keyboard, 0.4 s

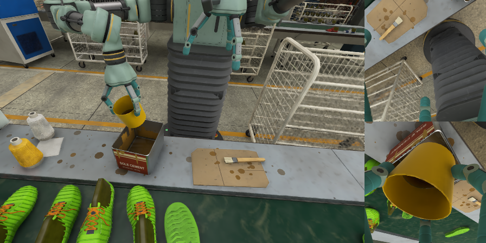R -159 345 466, 15 98 -13, 97 -12 21, 81, tips 0 -53 147, 39 23 147, -41 24 147. L 101 148 465, 0 100 0, -100 0 10, 142, tips 0 82 147, 71 -41 147, -71 -41 147. Camera 541, 4 65 76, 100 -6 0

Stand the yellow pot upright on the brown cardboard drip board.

R> d54 f6 w10 i2 q2 l2 x15
